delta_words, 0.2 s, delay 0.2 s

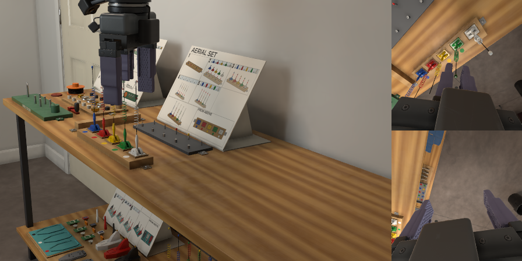R -102 168 784, 0 100 0, -40 0 -92, 94. L -189 251 1363, 0 100 0, -25 0 -97, 17. Base. Camera 1268, 1 29 96, 100 -2 0

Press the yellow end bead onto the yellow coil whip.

R right 0 L right 36 down 2 away 26 tipaway 0 B500500500
